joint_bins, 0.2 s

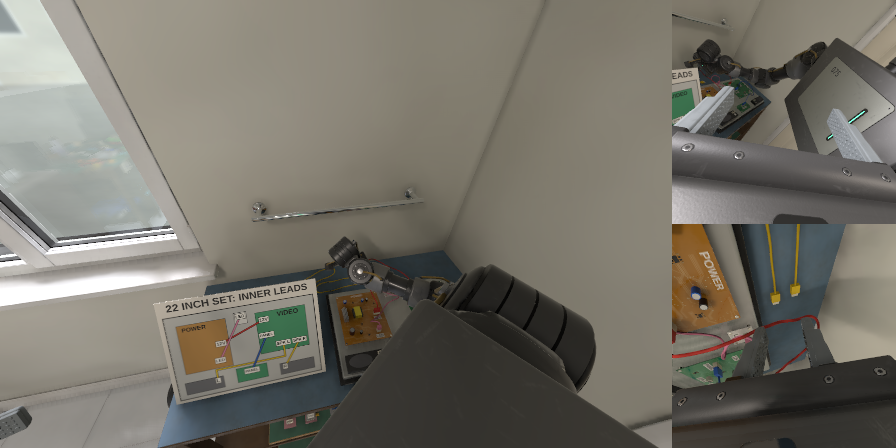R joints 7 40 -18 103 28 -108 -76, 434 -538 123, 1 -54 -84, 89 -38 25, 40. L joints 40 52 -16 140 -43 37 -66, 310 128 534, -26 -96 -7, -90 21 38, 110. Torso joints 856. Base. Head -46 38. Camera 111 -62 785, 55 -57 -61, -72 -70 0

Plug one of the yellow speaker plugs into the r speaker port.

148 117 122 91 114 119 118 93 128 128 128 128 128 128 128 255 128 128 128 128 128 128
